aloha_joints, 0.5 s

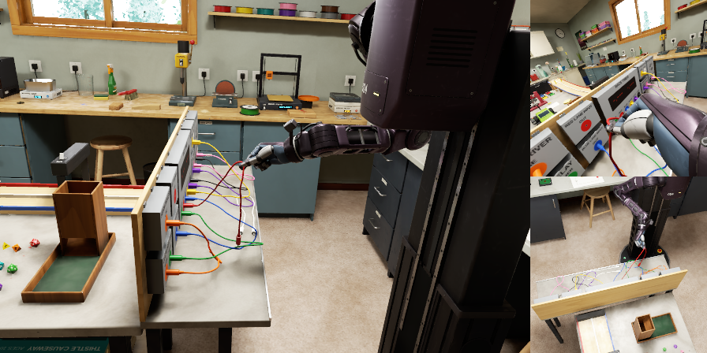R joints -41 23 -7 138 -40 -54 131, 323 -236 273, 79 25 -56, 30 -95 0, 0, tips 23 41 104, 15 39 104, 5 37 57, -8 34 51, -18 34 46. Torso joints 879. Base. Camera 355 651 611, -9 -92 -38, -100 7 6
[-0.718, 0.398, -0.120, 2.413, -0.706, -0.938, 2.280, 0.00, 0.023, 0.041, 0.104, 0.015, 0.039, 0.104, 0.005, 0.037, 0.057, -0.008, 0.034, 0.051, -0.018, 0.034, 0.046, 0.879, 0.000, 0.000, 0.000]

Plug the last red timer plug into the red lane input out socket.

[-0.680, 0.340, -0.192, 2.335, -0.767, -0.904, 2.254, 0.00, 0.014, 0.046, 0.102, 0.015, 0.034, 0.102, 0.005, 0.037, 0.058, -0.008, 0.034, 0.051, -0.018, 0.034, 0.046, 0.880, 0.000, 0.000, 0.000]
